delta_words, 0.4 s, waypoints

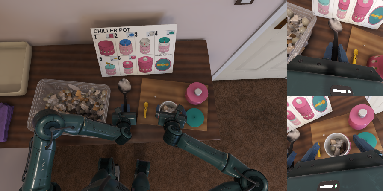R 128 887 171, 10 76 64, 99 0 -14, 110. L -98 950 197, -3 65 76, 100 1 2, 18. Base. Camera 1904, 0 97 26, 100 0 0

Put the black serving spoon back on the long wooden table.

R up 13 tipaway 0 open 1 L down 13 away 1 tipaway 0 close 9
